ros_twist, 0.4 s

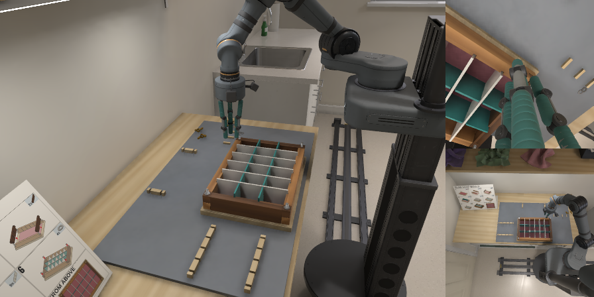R 524 135 123, 0 1 -100, 99 -17 0, 29. Base. Camera 205 1134 671, 29 -81 -50, -95 -31 -3

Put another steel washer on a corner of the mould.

twist: {linear: {x: 0.021, y: -0.245, z: -0.026}, angular: {x: 0.00, y: 0.00, z: 0.00}}
gripper: {position: 0.029}
cmd_vel: {linear: {x: 0.000, y: 0.000}, angular: {z: 0.000}}
